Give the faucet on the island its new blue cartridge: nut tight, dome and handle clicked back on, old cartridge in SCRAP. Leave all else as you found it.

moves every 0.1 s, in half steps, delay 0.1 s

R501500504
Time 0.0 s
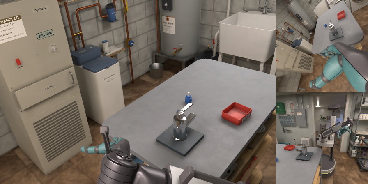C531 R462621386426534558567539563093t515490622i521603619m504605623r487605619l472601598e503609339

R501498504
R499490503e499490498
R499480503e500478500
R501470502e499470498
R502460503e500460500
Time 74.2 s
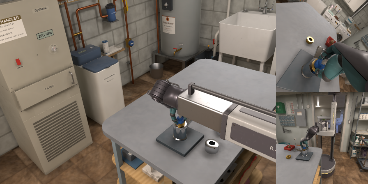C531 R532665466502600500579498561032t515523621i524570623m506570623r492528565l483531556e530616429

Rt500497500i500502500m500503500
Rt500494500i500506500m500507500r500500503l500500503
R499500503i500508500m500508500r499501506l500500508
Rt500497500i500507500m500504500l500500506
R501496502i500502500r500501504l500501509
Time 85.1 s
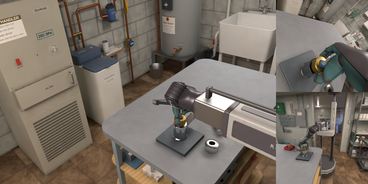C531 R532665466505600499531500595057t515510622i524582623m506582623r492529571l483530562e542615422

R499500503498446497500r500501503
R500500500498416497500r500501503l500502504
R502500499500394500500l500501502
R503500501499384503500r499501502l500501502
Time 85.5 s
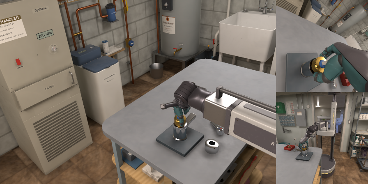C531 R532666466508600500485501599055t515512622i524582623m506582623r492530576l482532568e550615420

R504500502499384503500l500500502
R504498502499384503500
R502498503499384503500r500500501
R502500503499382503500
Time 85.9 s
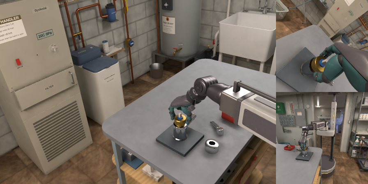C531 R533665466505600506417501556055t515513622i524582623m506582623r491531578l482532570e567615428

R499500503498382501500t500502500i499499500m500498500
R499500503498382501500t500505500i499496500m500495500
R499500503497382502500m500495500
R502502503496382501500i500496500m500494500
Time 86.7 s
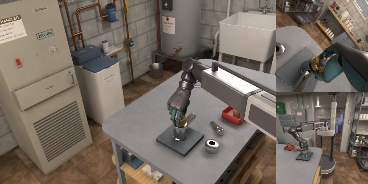C531 R532665466494600505444501417047t515517622i523580623m506577624r491531578l482532570e561615466

R503500501497538499500t501515497i499490499m500490497r500499496
R503500501500552500500t502516497i499489499m500489497r500499496l502500496
R504500502500548500500m500489497r500499496l502500496
R501498502500544500500r500499496
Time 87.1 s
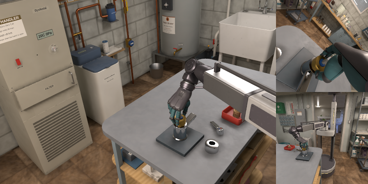C531 R532665466495600505429500430043t514519622i524578623m506576623r492530574l483531565e562616464

R501500502500544500500t503516496r500499496l501499496
R503500501500542500500t503516496r500499496l500499496
R503500501500550500500
R501500502500578500500t503516496r500499496l500500497
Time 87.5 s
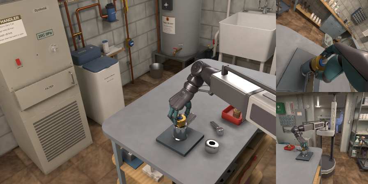C531 R532666466497600507411500455043t514519622i524578623m506576623r492529570l484530560e567615457

R500500500500608500500r500499496
R500500500500622500500
R500500500500624500500r500500497l500501499
R498500501501624502500
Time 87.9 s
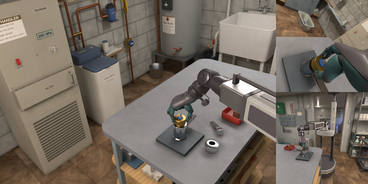C531 R533666466503600506404502528043t515519622i524578623m506576623r492528567l483530558e571615440

R498500501503622501500
R497498502503620501500t503517496r500501498
R497498502502618499500
R497500502502620499500
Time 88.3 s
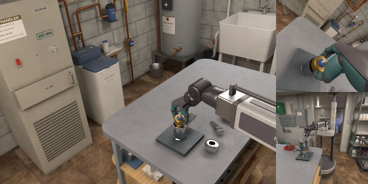C531 R533666466506600501459502591043t515518622i524577623m506575623r492528565l483531557e561615423

R496500505503624498500t503515497i499494499m500493498r500500498
R496500505503626498500t501506499i500498500m500497500r500500499
R497500507503624498500t501500500i500501500m500501500r500500501
R497498507501606497500t501500500
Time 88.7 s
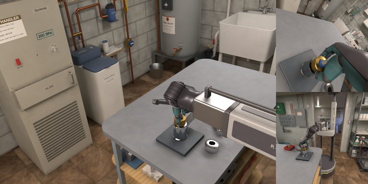C531 R533666466506600496544501590044t513517622i524577623m506575623r492529565l483531557e541616422

R499500506501580497500t502500500i500502500m500501500
R499500503499524498500t502500500m500501500r500500499
R499500503499468498500t502498500i500504500m500502500r500500499
R501498502500420500500t501496500i500504500m500504500
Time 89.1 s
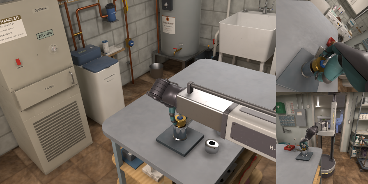C531 R532666466505600495574500568048t514515622i524579623m506577623r492529566l483531557e529616431

R500500500500392500500i500503500
R502500499500378500500t500498500r500500501l500500501
R502500499501376502500t500501500m500502500r500500503l500499505
R502498499499378503500l500500509
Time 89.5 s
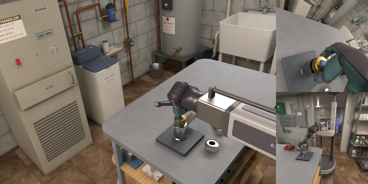C531 R532666466508600499506501600055t515511622i524582623m506581623r492529566l483531557e544616421

R503498501499380503500r499502508l500500506
R502498503499382503500r499502507l500501504
R502500503499382503500r499502506l500501502
R502500503499380503500l500501502
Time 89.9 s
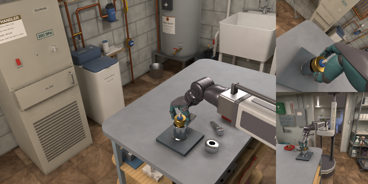C531 R532666466507600504429502570054t515513622i524582623m506582623r491530574l483531564e564615425

R502500503499376503500i500499500m500499500r500501503l500501506
R502500503498376504500t500504500i500495500m500496500
R501500504497374502500t500505500i500494500m500495500
R499500503497374502500m500495500
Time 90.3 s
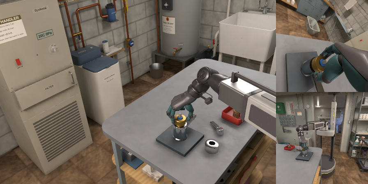C531 R533666466500600508401501490051t515514622i524580623m506580623r491531578l482532569e571615443

R499500503496376501500i499500500m500495500
R502500503496392501500i500501500m501500500
R502498503497412499500i500497500m500497499r500500499
R501498502497444499500t500508498i500492499m500493498r500499496l500500498
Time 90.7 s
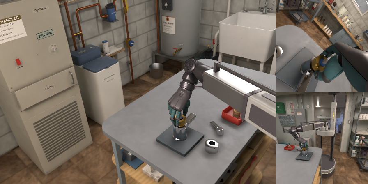C531 R532666466494600505445501416047t515517622i524580623m506579623r491532579l482532570e559616467

Rt501515496i499489499m500489497l501499496
Rt501516496r500499496
R504500502499500498500t501516496i499489499m500489497r500499496l502499496
Rr500499496l501500496
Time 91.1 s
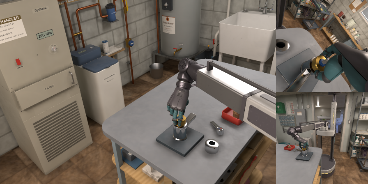C531 R532666466494600503454500411044t515519621i524578623m506577623r491531575l483531566e557616469

Rr500499496l501500496
R503498501499520498500r500499496l501499496
R503498501500548500500r500499496l501500496
R503500501500580500500
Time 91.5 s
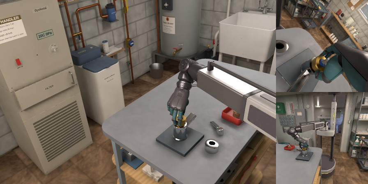C531 R532666466495600504447500415043t514519621i524578623m506577623r492529571l484530561e557616468

R501500502500608500500t503516497m500489498r500499496
R501498502500622500500r500499496l500500498
R501498502500626500500
R500500500501628502500r500500496
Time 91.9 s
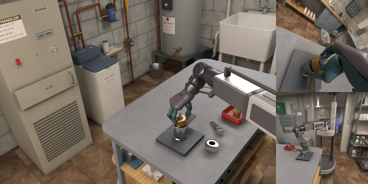C531 R532666466500600506401501486043t515519622i524577623m506576623r492528567l484531557e570616449

R500500500503628501500
R498498501503624501500
R498498501503622501500
R498500501503620501500
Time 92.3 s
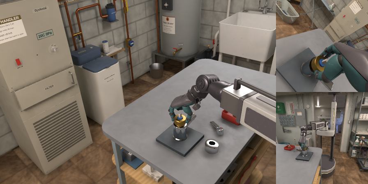C531 R533666466505600504419502559043t515518622i524577623m506576623r492528565l484531556e569615432

R497500502503620501500
R498500504503622501500
R496500505503624501500
R496498505503608501500t501509499i499496500m500496499
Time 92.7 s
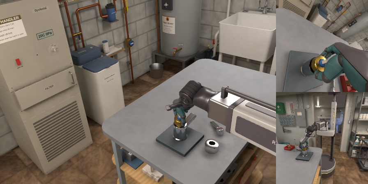C531 R533666466507600499492501600043t515517622i524576623m506575623r492528565l484531556e554616421

R497498507502578499500t500501500i500501500m500501500r500500501
R499500506502554499500t501500500r500500501
R498500504502544499500i500502500m500501500r500500499
R501500502500498500500t502501500i500502500m500501500r500500499
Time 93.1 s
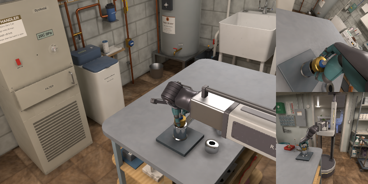C531 R532666466506600497543500590047t513515622i524577623m506576623r492528566l484531557e539616423

Rt502500500i500502500m500502500
Rt501497500i500504500m500505500
Rt500496499m500504500
hold
